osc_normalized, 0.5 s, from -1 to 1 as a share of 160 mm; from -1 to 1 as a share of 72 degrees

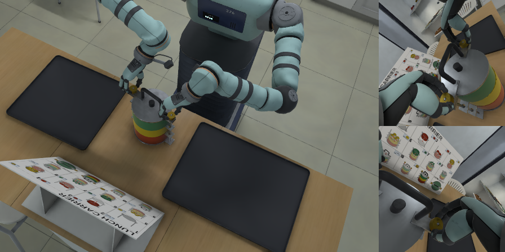R 548 -150 187, 0 1 -100, 85 -53 0, 20, tips 12 24 104, 21 56 105, 5 56 104. L 585 9 188, 0 0 -100, -67 74 0, 19, tips 15 -24 104, 20 -56 105, 5 -56 105. Base. Camera 1118 222 1125, -48 -13 -87, -40 91 8

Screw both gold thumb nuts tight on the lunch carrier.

[-0.002, 0.009, 0.003, 0.002, 0.004, -0.153, 0.41, -0.017, -0.094, 0.028, 0.012, 0.067, 0.014, 0.000, 0.043, 0.013, 0.002, 0.002, -0.001, 0.000, -0.003, -0.091, 0.41, 0.006, 0.106, 0.027, 0.008, -0.061, 0.012, 0.001, -0.064, 0.017, 0.000, 0.000, 0.000]
